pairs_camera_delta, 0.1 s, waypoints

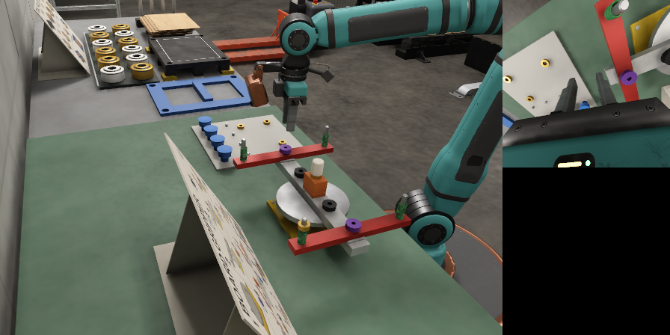R 96 -115 1113, -4 85 53, 16 53 -83, 34. Base. Camera 632, 4 -84 -54

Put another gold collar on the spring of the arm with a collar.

position x=+0 y=-23 z=+63 rotation rx=+0.9 ry=+0.9 rz=+0.4 | base forward=+0 left=+0 turn_left=+0.0
